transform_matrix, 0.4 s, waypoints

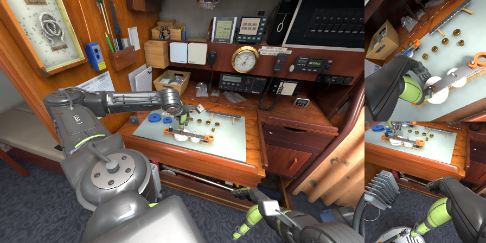R 281 141 64, -42 30 -86, 73 67 -12, 96, tips 15 -12 123, 21 106 124, 4 106 125, -13 107 122, -28 104 102. L 339 532 80, 0 0 -100, -74 -67 0, 24, tips 15 -28 124, 24 -67 126, 7 -66 125, -10 -40 66, -22 -39 58. Base. Head 59 38. Camera 63 77 530, 40 67 -62, 86 -51 0
right matrix: -0.539 0.732 -0.418 0.281 0.678 0.671 0.301 0.141 0.500 -0.121 -0.857 0.064; gripper: 0.096; thumb: 0.015 -0.012 0.123; index: 0.021 0.106 0.124; middle: 0.004 0.106 0.125; ring: -0.013 0.107 0.122; little: -0.028 0.104 0.102
left matrix: 0.668 -0.744 0.003 0.339 -0.744 -0.668 0.002 0.532 0.001 -0.004 -1.000 0.080; gripper: 0.024; thumb: 0.015 -0.028 0.124; index: 0.024 -0.067 0.126; middle: 0.007 -0.066 0.125; ring: -0.010 -0.040 0.066; little: -0.022 -0.039 0.058
base: 0.000 0.000 0.000
head: 1.037 0.672

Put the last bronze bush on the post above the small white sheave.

right matrix: -0.538 0.731 -0.419 0.282 0.678 0.671 0.301 0.141 0.501 -0.122 -0.857 0.063
left matrix: 0.667 -0.745 0.000 0.429 -0.745 -0.667 0.002 0.506 -0.001 -0.001 -1.000 0.091; index: 0.024 -0.067 0.125; little: -0.022 -0.039 0.059
